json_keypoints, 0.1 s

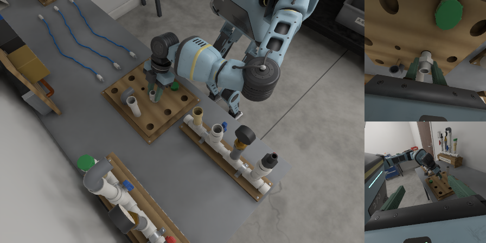R 393 -231 1147, 20 96 -18, 98 -21 -1, 110. L 571 124 908, 42 5 -91, -10 100 1, 32. Base. Camera 754 592 1637, -24 -38 -89, -79 61 -5
{"right": {"points": [368.5, -346.2, 1168.5, 329.0, -217.2, 1147.5, 456.3, -243.9, 1146.8]}, "left": {"points": [520.6, 118.0, 1016.5, 568.2, 149.3, 907.8, 573.2, 97.7, 907.5]}, "base": [0.0, 0.0, 0.000]}

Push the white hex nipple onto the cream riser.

{"right": {"points": [368.2, -346.2, 1168.6, 328.7, -217.3, 1147.6, 455.9, -244.0, 1146.9]}, "left": {"points": [515.9, 137.3, 1057.8, 564.8, 152.8, 948.9, 566.8, 132.9, 948.7]}, "base": [-0.1, 0.2, 0.000]}
